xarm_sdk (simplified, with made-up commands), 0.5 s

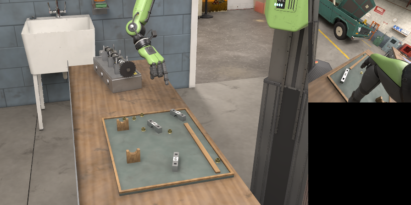R 349 -383 1021, -6 12 -99, 27 96 11, 65, tips 15 -8 124, 15 101 125, 7 44 74, -10 40 66. Base. Camera 1363 519 1562, -66 -61 -43, -67 74 -1
arm.set_servo_cartesian([349.3, -382.9, 1020.8, 173.9, -5.0, 164.5])
arm.set_gripper_position(577)
arm.move_thumb(14.7, -7.7, 124.3)
arm.move_index(15.0, 100.9, 125.2)
arm.move_middle(6.6, 43.9, 74.3)
arm.move_ring(-9.9, 40.1, 65.6)
base.move(0.0, 0.0, 0.0)

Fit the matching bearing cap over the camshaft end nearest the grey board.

arm.set_servo_cartesian([329.2, -301.5, 1029.7, 172.2, -6.8, 170.2])
arm.set_gripper_position(572)
arm.move_thumb(14.8, -7.8, 124.6)
arm.move_index(15.1, 100.4, 125.5)
arm.move_middle(6.6, 43.8, 74.4)
arm.move_ring(-9.9, 40.1, 65.2)
